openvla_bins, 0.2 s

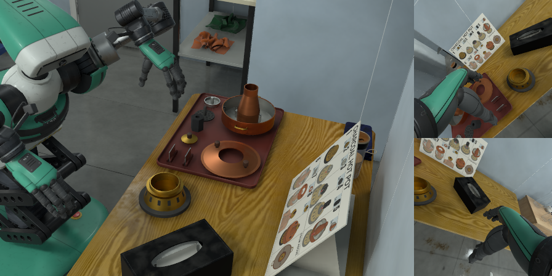R -360 137 1160, 1 75 66, 89 30 -35, 96, tips 15 -12 123, 21 106 124, 4 106 125, -13 107 122, -28 104 102. L -137 -139 1424, -5 81 59, -87 -32 38, 96, tips 15 12 123, 21 -106 124, 4 -106 125, -13 -107 122, -28 -104 102. Base. Camera 1017, 5 -81 -59

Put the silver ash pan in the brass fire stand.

154 119 150 118 117 119 255 128 128 128 128 128 128 128 128 128 128 128 128 128 128 128 128 128 128 128 128 128 255 128 128 128 128 128 128 128 128 128 128 128 128 128 128 128 128 128 128
